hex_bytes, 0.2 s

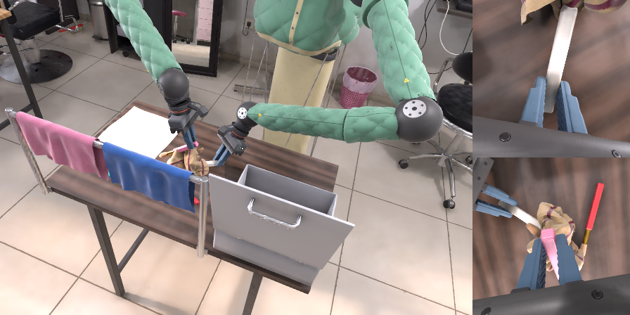R -72 740 823, 26 96 -10, -32 -1 -95, 14. L 19 865 876, -44 87 -24, -47 0 88, 15. Camera 1653, 7 69 72, 100 -10 0

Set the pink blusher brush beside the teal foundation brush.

800800800800800800EC9800800800800800800ECC
